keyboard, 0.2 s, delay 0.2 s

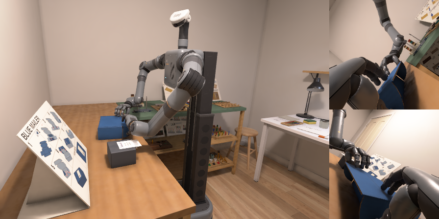R -278 389 1229, -10 74 -67, -22 -67 -71, 64, tips 17 6 124, 27 86 125, 6 87 125, -16 87 121. L -205 387 1038, -48 68 56, 13 68 -72, 63, tips 17 -7 123, 27 -86 125, 6 -87 125, -16 -87 121. Base. Camera 452, 1 25 97, 100 -4 0

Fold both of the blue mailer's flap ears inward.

R> x1
